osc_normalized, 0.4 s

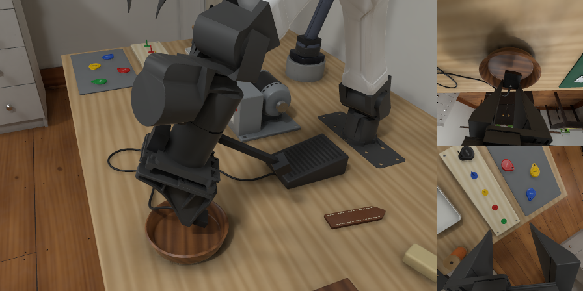R 352 -318 113, 28 18 -94, 92 -34 21, 75. L 465 427 50, 41 -11 -90, 33 94 4, 27. Camera 578 800 439, -31 -75 -58, -93 38 1

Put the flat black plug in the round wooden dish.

[0.000, 0.000, 0.000, 0.000, 0.000, 0.000, -1.00, 0.016, 0.024, -0.139, 0.000, 0.000, 0.000, 0.55]
